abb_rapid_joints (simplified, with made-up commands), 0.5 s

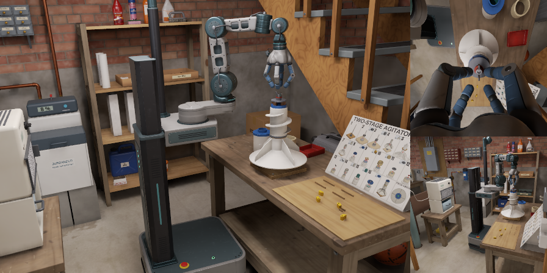R joints 3 34 -13 111 0 82 4, 437 -165 417, 0 0 -100, 76 -65 0, 40, tips 0 -30 158, 30 0 157, 0 30 157, -29 0 157. Torso joints 595. Base. Camera -402 -1599 712, 29 90 -31, 95 -32 -5
MoveAbsJ [2.5,34.0,-13.4,111.2,0.3,82.0,3.7], v10, fine, tool0;
g_MoveTo 40.3;
Set_thumb [0.0,-29.7,157.5];
Set_index [29.7,0.0,157.3];
Set_middle [0.0,29.6,157.4];
Set_ring [-29.0,0.0,157.5];
Set_torso [594.5];
Set_base [0.0,0.0,0.0];

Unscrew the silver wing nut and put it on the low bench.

MoveAbsJ [2.1,34.3,-13.0,115.2,0.4,77.6,3.7], v50, fine, tool0;
g_MoveTo 41.8;
Set_thumb [0.0,-30.2,157.7];
Set_index [30.8,0.0,157.7];
Set_middle [0.0,30.8,157.8];
Set_ring [-30.1,0.0,157.8];
